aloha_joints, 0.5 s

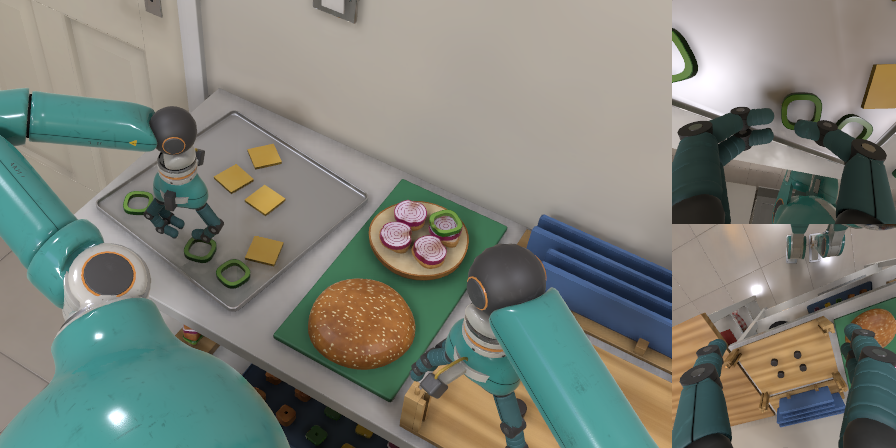R joints 156 84 -80 123 136 -102 -12, 323 -184 283, 0 0 -100, 0 100 0, 126, tips 0 -75 146, 12 74 147, -12 74 147. L joints 112 128 -93 135 -81 75 -29, 314 427 36, 1 0 -100, 52 -85 0, 20, tips 0 19 130, 12 -18 131, -12 -18 130. Torso joints 370. Base. Camera -149 -472 1168, 44 50 -74, 78 -63 4
[1.951, 2.238, -1.626, 2.349, -1.410, 1.312, -0.515, 0.16, 0.000, 0.019, 0.130, 0.012, -0.018, 0.131, -0.012, -0.018, 0.130, 2.725, 1.458, -1.401, 2.142, 2.368, -1.781, -0.217, 1.00, 0.000, -0.075, 0.146, 0.012, 0.074, 0.147, -0.012, 0.074, 0.147, 0.370, 0.000, 0.000, 0.000]

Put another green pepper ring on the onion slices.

[1.921, 2.224, -1.655, 2.353, -1.446, 1.263, -0.505, 0.15, 0.000, 0.019, 0.130, 0.012, -0.018, 0.131, -0.012, -0.018, 0.130, 2.725, 1.457, -1.401, 2.142, 2.368, -1.781, -0.217, 1.00, 0.000, -0.075, 0.146, 0.012, 0.074, 0.147, -0.012, 0.074, 0.147, 0.370, 0.000, 0.000, 0.000]
